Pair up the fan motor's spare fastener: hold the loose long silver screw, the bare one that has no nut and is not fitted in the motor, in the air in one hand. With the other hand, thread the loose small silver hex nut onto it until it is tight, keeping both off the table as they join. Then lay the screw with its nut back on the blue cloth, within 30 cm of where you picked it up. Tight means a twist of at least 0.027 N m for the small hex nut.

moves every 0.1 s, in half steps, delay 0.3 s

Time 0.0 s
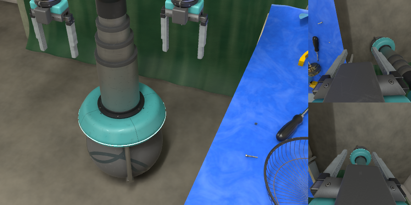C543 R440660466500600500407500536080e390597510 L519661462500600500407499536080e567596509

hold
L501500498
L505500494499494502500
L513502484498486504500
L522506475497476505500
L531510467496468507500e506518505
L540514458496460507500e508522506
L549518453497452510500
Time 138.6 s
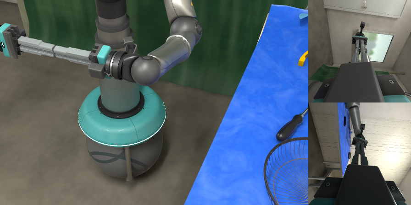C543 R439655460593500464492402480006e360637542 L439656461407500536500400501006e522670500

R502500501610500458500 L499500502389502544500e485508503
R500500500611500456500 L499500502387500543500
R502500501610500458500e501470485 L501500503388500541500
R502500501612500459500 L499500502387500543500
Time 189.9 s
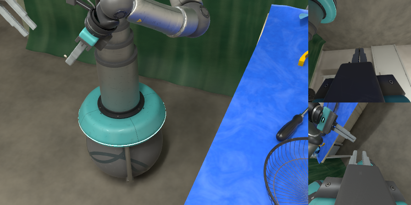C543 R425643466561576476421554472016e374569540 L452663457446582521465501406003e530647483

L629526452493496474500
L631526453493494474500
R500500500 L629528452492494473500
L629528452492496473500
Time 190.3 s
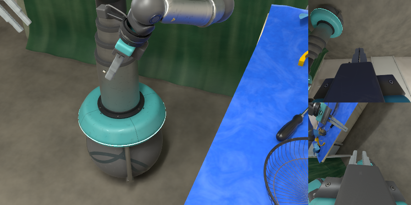C543 R423642467561576476421554472016e374569541 L479668446462591516468503405003e544637486

L631526453492496473500
L631526453491496475500
L629526452491494475500
L629524452491494475500
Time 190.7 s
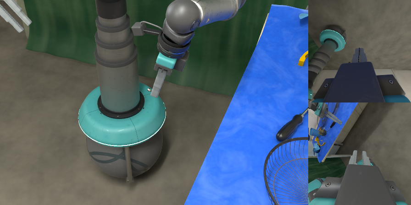C543 R423642467561576477421554472016e374569541 L507674436479597509472503404003e550633489

L629528452490494472500
L628534454490496472500
L617550457491496477500
L597574461492496485500
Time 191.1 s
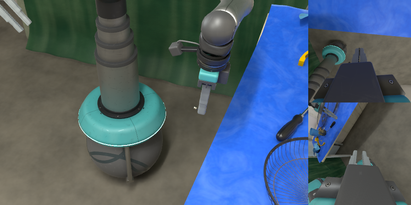C543 R423642467561576477421554472016e374569541 L534680426497600503477502403003e552630490

L572588470494498490500
L550586478497500494500
L527566487
L508536493
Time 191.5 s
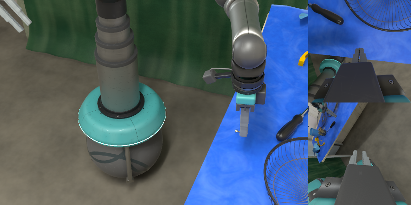C543 R423642467561576477421554472016e374569541 L556695418509600499479501402003e548632487

L500516496
L499514497
L501516498
L503518499
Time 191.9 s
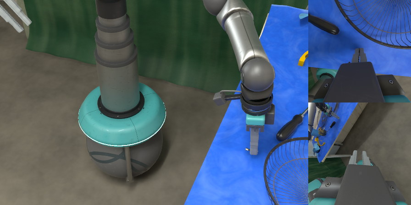C543 R423641467561576477421554472016e374569541 L560704417510599498479500402003e543635484

L501516498
L499512497
L501506498
hold
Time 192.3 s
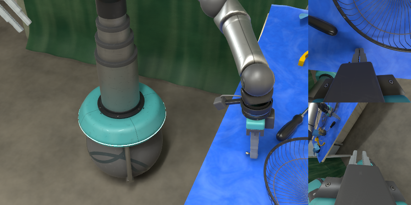C543 R423641467561576477421554472016e374569541 L560708416510599498479500402003e541635483

L500500500
hold
hold
L500500500500500500515
hold
